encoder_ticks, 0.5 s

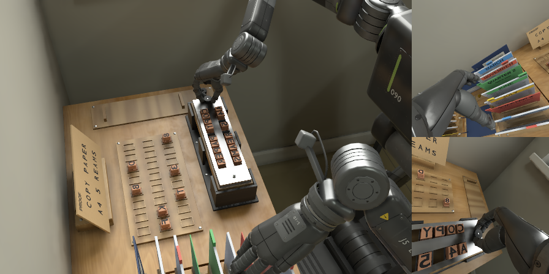R joints 99 74 -114 126 -136 83 -73, 408 -381 95, 0 0 -100, 69 -73 0, 15, tips 14 31 124, 24 61 125, 7 62 125, -10 41 58, -21 40 52. L joints 79 37 -40 97 52 -105 37, 551 229 325, 0 0 -100, -100 0 0, 96, tips 15 12 123, 21 -106 124, 4 -106 125, -13 -107 122, -28 -104 102. Torso joints 279. Base. Camera 777 508 1015, -25 -61 -75, -93 37 1
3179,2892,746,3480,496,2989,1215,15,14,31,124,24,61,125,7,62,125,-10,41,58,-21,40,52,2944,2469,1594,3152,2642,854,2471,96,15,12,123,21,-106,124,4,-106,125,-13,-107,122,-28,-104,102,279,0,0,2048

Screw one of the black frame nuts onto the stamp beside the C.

3154,2668,784,3217,880,3272,1837,0,20,59,113,21,47,120,6,48,119,-10,44,56,-22,42,50,2940,2471,1593,3154,2642,857,2471,96,15,12,123,21,-106,124,4,-106,125,-13,-107,122,-28,-104,102,281,0,0,2048
